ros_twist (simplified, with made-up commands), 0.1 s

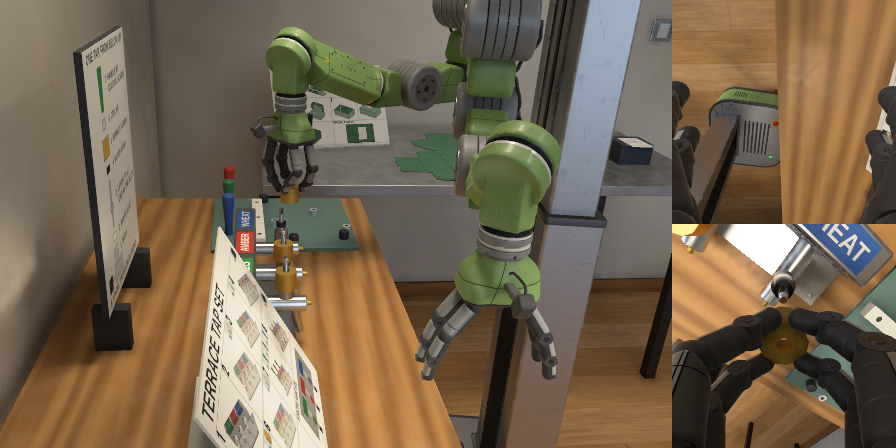R 423 72 212, 0 -1 -100, 76 -65 0, 4, tips 19 -9 145, 18 11 145, -18 15 146, -18 -16 146. L 115 596 188, 0 0 -100, 99 13 0, 126, tips 18 74 147, 18 -74 147, -18 -74 147, -18 74 147. Base. Camera 278 1280 648, 4 -92 -39, -100 -6 4

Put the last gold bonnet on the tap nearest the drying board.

right_twist: {linear: {x: 0.034, y: 0.039, z: -0.010}, angular: {x: 0.00, y: 0.00, z: 0.00}}
right_gripper: {position: 0.000}
right_thumb: {thumb_x: 0.000, thumb_y: 0.000, thumb_z: 0.000}
right_index: {index_x: 0.000, index_y: 0.000, index_z: 0.000}
right_middle: {middle_x: 0.000, middle_y: 0.000, middle_z: 0.000}
right_ring: {ring_x: 0.000, ring_y: 0.000, ring_z: 0.000}
left_twist: {linear: {x: 0.000, y: 0.000, z: 0.000}, angular: {x: 0.00, y: 0.00, z: 0.00}}
left_gripper: {position: 0.126}
left_thumb: {thumb_x: 0.000, thumb_y: 0.000, thumb_z: 0.000}
left_index: {index_x: 0.000, index_y: 0.000, index_z: 0.000}
left_middle: {middle_x: 0.000, middle_y: 0.000, middle_z: 0.000}
left_ring: {ring_x: 0.000, ring_y: 0.000, ring_z: 0.000}
cmd_vel: {linear: {x: 0.000, y: 0.000}, angular: {z: 0.00}}
